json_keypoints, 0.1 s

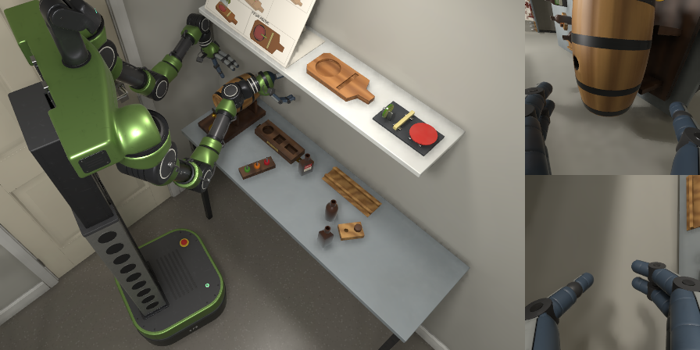R 711 43 342, 84 -37 -39, -51 -33 -79, 46, tips 0 -32 145, 12 31 147, -12 31 146. L 606 384 201, 30 -74 -61, -12 60 -79, 126, tips 0 79 143, 12 -78 144, -12 -78 145. Base. Camera -3 -942 1617, 28 47 -84, 86 -51 0
{"right": {"points": [609.8, 87.3, 388.7, 727.8, 53.6, 368.0, 694.2, 32.1, 315.8], "thumb": [0.0, -31.7, 145.2], "index": [11.5, 31.1, 146.5], "middle": [-11.5, 31.0, 146.4]}, "left": {"points": [570.7, 472.8, 273.7, 597.5, 428.5, 143.1, 614.9, 340.3, 258.3], "thumb": [0.0, 79.4, 142.9], "index": [11.5, -78.0, 144.3], "middle": [-11.5, -78.2, 144.8]}, "base": [0.0, 0.0, 0.000]}

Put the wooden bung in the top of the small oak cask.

{"right": {"points": [632.4, 40.1, 387.4, 746.4, -9.8, 384.8, 711.2, -44.3, 341.0], "thumb": [0.0, -32.1, 145.2], "index": [11.5, 31.3, 146.6], "middle": [-11.5, 31.4, 146.5]}, "left": {"points": [571.0, 477.7, 276.3, 599.2, 433.6, 145.9, 616.5, 345.6, 261.2], "index": [11.5, -78.6, 144.5], "middle": [-11.5, -78.1, 144.9]}, "base": [0.0, 0.2, 0.000]}
